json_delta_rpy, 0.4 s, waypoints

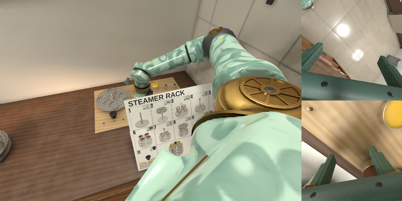R 400 -427 71, -1 -1 -100, 33 -94 1, 66. L 350 208 328, -19 48 -86, 4 88 48, 110. Base. Head -53 46. Camera 88 -65 609, 42 -56 -72, -80 -60 0

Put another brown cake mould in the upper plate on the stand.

{"right": {"position": {"x": 0.5, "y": 0.1, "z": -0.7}}, "left": {"position": {"x": -0.3, "y": -0.6, "z": 0.2}, "rotation": {"roll": -0.5, "pitch": -0.6, "yaw": 0.1}}, "base": {"forward": -31.5, "left": -38.3, "turn_left": -2.9}}
